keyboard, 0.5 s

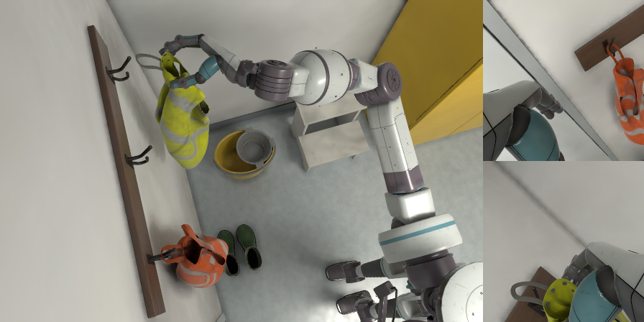R -186 893 494, -94 19 -28, -28 0 96, 65, tips 21 15 153, 29 102 154, 5 99 154. L 118 842 -123, 0 100 0, 96 0 28, 119, tips 21 14 152, 30 -130 154, 6 -130 154. Camera 2662, -2 96 28, 100 2 0

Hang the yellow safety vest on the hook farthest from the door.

R> a25 f10 w23 x15
